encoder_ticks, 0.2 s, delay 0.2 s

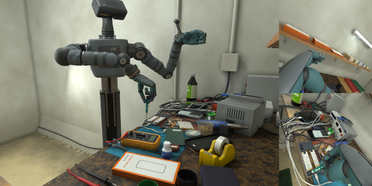R joints 85 8 -93 91 91 -48 -4, 358 159 120, -4 3 -100, 8 100 3, 2, tips 14 37 124, 25 55 126, 6 53 125, -10 41 60, -21 40 54. L joints -27 48 86 132 88 -64 70, 322 387 412, 79 -56 -24, -61 -76 -23, 96, tips 15 12 123, 21 -106 124, 4 -106 125, -13 -107 122, -28 -104 102. Torso joints 689. Camera 1174 -46 342, -96 20 -22, 20 98 -1
3017,2141,988,3079,3079,1506,2004,2,14,37,124,25,55,126,6,53,125,-10,41,60,-21,40,54,1740,2590,3031,3545,3045,1320,2844,96,15,12,123,21,-106,124,4,-106,125,-13,-107,122,-28,-104,102,689

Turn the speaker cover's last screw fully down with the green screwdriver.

3064,2140,927,3232,2711,1445,2668,0,14,43,123,23,50,124,6,51,124,-10,41,59,-21,40,54,1740,2590,3030,3544,3045,1321,2844,96,15,12,123,21,-106,124,4,-106,125,-13,-107,122,-28,-104,102,689
